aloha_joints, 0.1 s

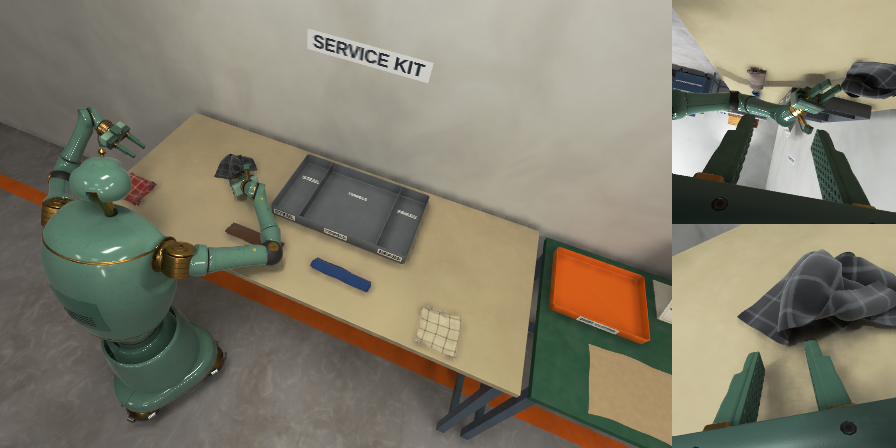R joints 78 50 -61 99 -95 44 -38, 653 -129 34, 46 77 -44, 86 -51 0, 36. L joints 72 49 -15 102 159 -115 1, 508 216 196, 0 -88 -48, 100 0 0, 51. Torso joints 156. Base. Camera -358 -899 1287, 60 17 -78, 35 -93 7
[1.262, 0.861, -0.264, 1.788, 2.770, -2.003, 0.021, 0.46, 1.366, 0.872, -1.057, 1.731, -1.658, 0.769, -0.665, 0.33, 0.156, 0.000, 0.000, 0.000]

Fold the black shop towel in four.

[1.262, 0.861, -0.265, 1.788, 2.770, -2.003, 0.021, 0.46, 1.419, 0.833, -1.092, 1.690, -1.680, 0.839, -0.678, 0.33, 0.156, 0.000, 0.000, 0.000]
